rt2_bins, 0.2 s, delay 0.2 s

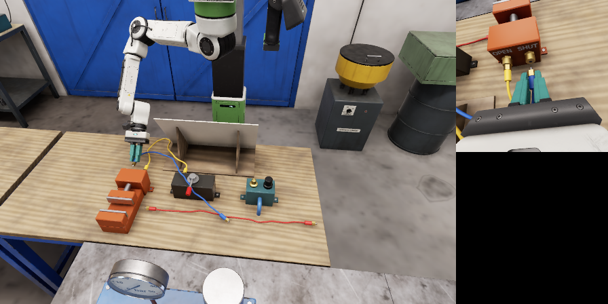R 517 -355 69, 75 0 -66, 0 -100 0, 14. Base. Camera 1309 154 900, -73 -9 -68, -11 99 -1

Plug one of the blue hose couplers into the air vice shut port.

0 128 128 127 128 127 129 255 128 128 128
